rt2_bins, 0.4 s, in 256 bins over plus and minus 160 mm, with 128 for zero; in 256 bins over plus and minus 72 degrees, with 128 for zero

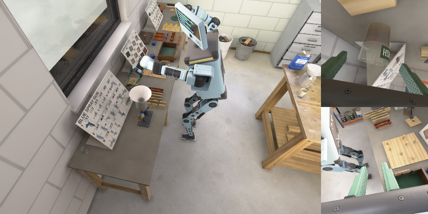R 262 -410 1165, 9 73 -67, 99 -11 1, 30. L 650 100 910, 40 69 -60, -87 50 0, 110. Base. Camera 152 1244 2079, 12 -60 -79, -98 -20 1

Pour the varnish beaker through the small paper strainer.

0 128 128 128 128 128 128 186 133 139 100 128 128 128 0 128 128 128
